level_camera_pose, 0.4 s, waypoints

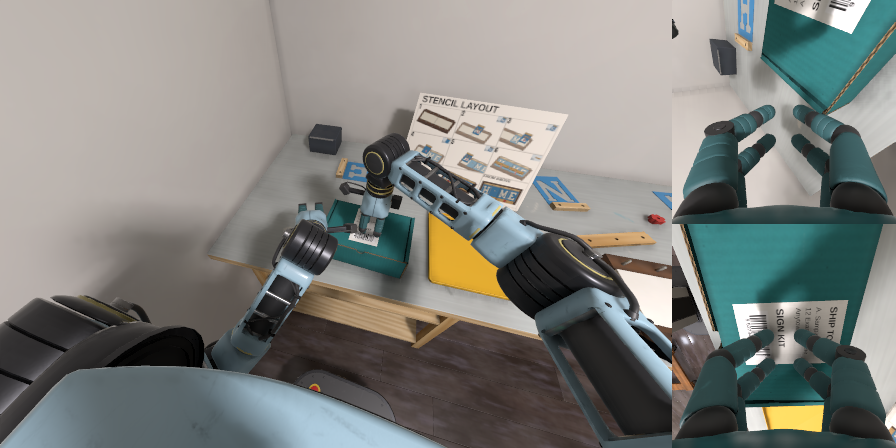R 97 470 372, 1 100 2, 32 -2 95, 20, tips 18 -18 131, 19 18 131, -19 19 131, -19 -18 131. L -58 434 356, -8 65 76, 7 76 -64, 17, tips 19 17 132, 19 -17 131, -19 -17 131, -19 16 131. Base. Camera 569, 0 78 63, 100 0 0
R524618343501600502532498595020t500500500i500500500m500500500r500500500 L486608339492565576507576436017t500500500i500500500m500500500r500500500 B500500500

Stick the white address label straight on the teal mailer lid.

R522614343501600501532499595020t500499501m500498501 L486609339492565576507576436017
